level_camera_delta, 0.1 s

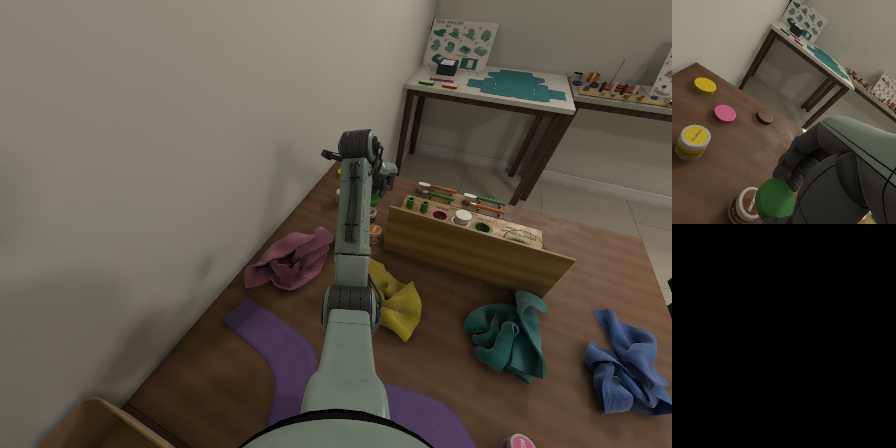R 109 551 684, 2 100 1, 59 -2 81, 40, tips 19 25 148, 31 84 150, 8 83 149, -13 51 68. Base. Head 0 44. Camera 666, 0 70 72, 100 0 0

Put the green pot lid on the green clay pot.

R478503454499497501485t502526494i498485497m500488496r500501499 B500500500
